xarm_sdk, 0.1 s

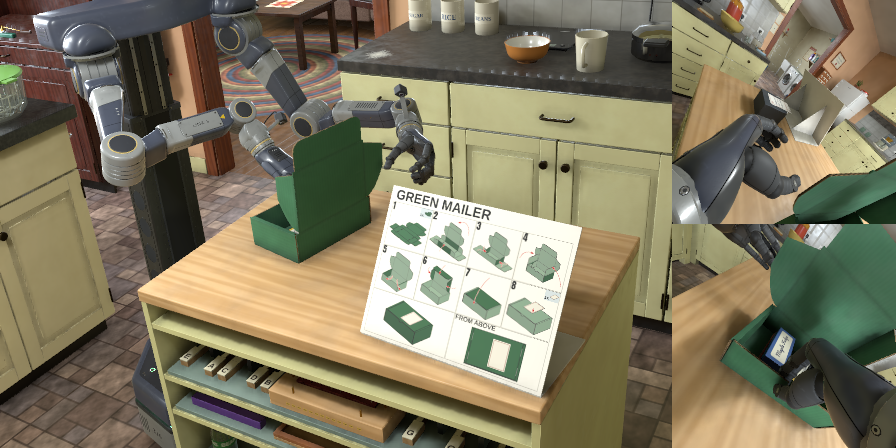R 492 18 59, 10 1 -99, 99 12 10, 2, tips 15 36 125, 21 52 126, 4 54 125, -13 51 122, -28 55 109. L 687 181 135, 17 -95 -25, -98 -18 1, 52, tips 15 -13 124, 21 -80 125, 3 -80 125, -12 -81 122, -27 -83 109. Base. Camera 1872 -1029 885, -68 57 -46, 68 73 -9
right.set_servo_cartesian([491.7, 18.0, 59.2, 174.2, -0.1, 96.8])
right.set_gripper_position(21)
right.move_thumb(15.2, 35.8, 124.6)
right.move_index(20.6, 52.4, 125.8)
right.move_middle(4.4, 54.0, 125.2)
right.move_ring(-12.8, 51.0, 121.9)
right.move_little(-27.7, 55.0, 109.0)
left.set_servo_cartesian([686.9, 181.1, 134.5, 178.1, -75.3, -77.7])
left.set_gripper_position(460)
left.move_thumb(14.9, -13.1, 124.4)
left.move_index(21.2, -79.9, 124.9)
left.move_middle(3.5, -80.3, 124.9)
left.move_ring(-12.4, -80.9, 121.6)
left.move_little(-27.3, -83.2, 109.3)
base.move(0.0, 0.0, 0.0)

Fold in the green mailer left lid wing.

right.set_servo_cartesian([491.8, 18.0, 48.9, 174.2, -0.1, 96.7])
right.set_gripper_position(0)
right.move_thumb(16.2, 44.2, 121.5)
right.move_index(20.6, 47.5, 123.8)
right.move_middle(4.4, 50.6, 124.2)
right.move_ring(-12.8, 49.4, 121.9)
right.move_little(-27.6, 51.7, 109.0)
left.set_servo_cartesian([682.9, 180.1, 133.5, 177.9, -75.3, -78.4])
left.move_thumb(14.7, -13.2, 124.3)
left.move_index(21.1, -80.3, 124.7)
left.move_middle(3.2, -80.9, 124.8)
left.move_ring(-12.3, -80.5, 121.6)
